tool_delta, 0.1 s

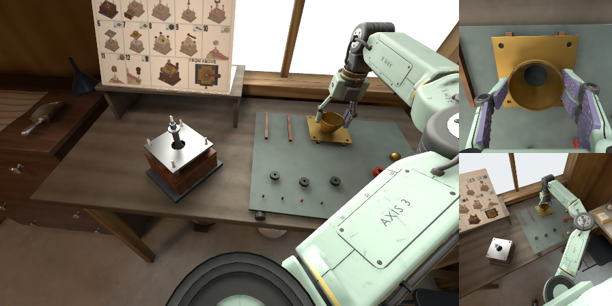R 340 424 527, 0 100 0, 99 0 -15, 74. Base. Camera 487, 0 75 66, 100 0 0

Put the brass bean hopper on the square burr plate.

R482464471500500491490
